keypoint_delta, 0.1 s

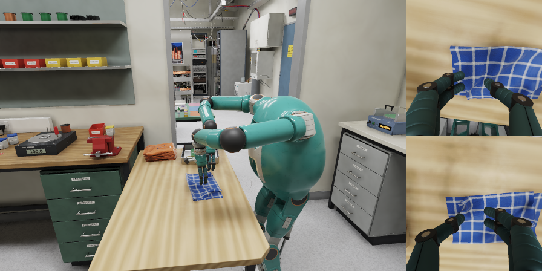R 26 588 1191, -2 100 -3, 21 -2 -98, 34, tips 0 -26 145, 12 25 146, -12 25 147. L -16 588 1043, 4 100 0, -20 1 98, 34, tips 0 26 146, 12 -25 147, -12 -25 147. Base. Camera 668, -1 32 95, 100 2 0

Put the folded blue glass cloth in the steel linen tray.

R504503489497500498497500498t500500500i500500500m500500500 L485502510502500493500500502t500500500i500500500m500500500
